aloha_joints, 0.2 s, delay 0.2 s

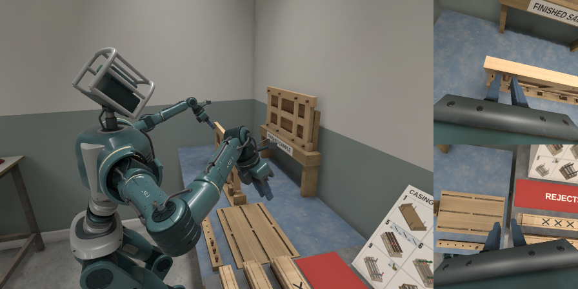R joints 138 87 -116 123 85 -91 30, 405 -401 296, 42 -11 -90, 5 -99 14, 22. L joints 81 57 -58 64 82 -72 -12, 641 451 281, 59 -16 -79, -26 -97 1, 22. Torso joints 334. Base. Camera -16 -929 692, 42 85 -33, 89 -45 -3
[1.417, 0.996, -1.018, 1.113, 1.439, -1.264, -0.210, 0.20, 2.413, 1.511, -2.024, 2.140, 1.479, -1.585, 0.515, 0.20, 0.334, 0.000, 0.000, 0.000]

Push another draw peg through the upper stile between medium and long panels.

[1.377, 1.112, -1.004, 1.393, 1.515, -1.361, 0.075, 0.31, 2.414, 1.510, -2.024, 2.139, 1.480, -1.586, 0.515, 0.20, 0.334, 0.000, 0.000, 0.000]
